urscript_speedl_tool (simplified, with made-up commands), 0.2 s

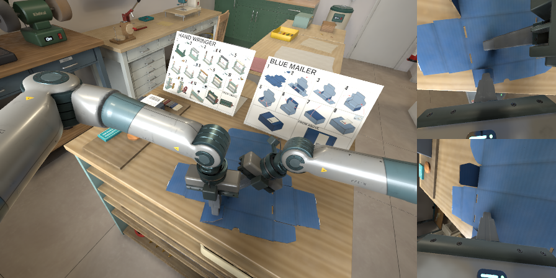R 97 561 359, -55 83 14, 80 56 -19, 0. L 56 548 280, 13 99 -3, 96 -13 -24, 0. Base. Camera 576, 4 69 72, 100 -6 0

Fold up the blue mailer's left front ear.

right: speedl(in_tool([0.000, 0.000, 0.000, 0.00, 0.00, 0.00]), a=5)
right: rq_move(254)
left: speedl(in_tool([-0.023, 0.001, -0.003, -0.03, 0.00, -0.44]), a=5)
left: rq_move(254)
set_base([0.000, 0.000, 0.00])
